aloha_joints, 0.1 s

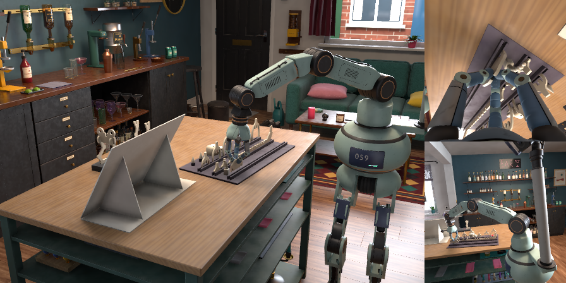R joints 37 59 50 -1 63 61, 536 -427 73, 0 -8 -100, -13 -99 8, 0, tips 0 -11 145, 4 4 145, -6 4 144. Torso joints 307. Base. Camera 1996 202 683, -85 -42 -32, -45 89 0
[0.639, 1.033, 0.876, -0.014, 1.108, 1.072, 0.00, 0.000, -0.011, 0.145, 0.004, 0.004, 0.145, -0.006, 0.004, 0.144, 0.307, 0.000, 0.000, 0.000]

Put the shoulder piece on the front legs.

[0.659, 0.959, 0.964, -0.009, 1.104, 1.077, 0.18, 0.000, 0.012, 0.130, -0.023, -0.013, 0.120, 0.021, -0.012, 0.120, 0.307, 0.000, 0.000, 0.000]
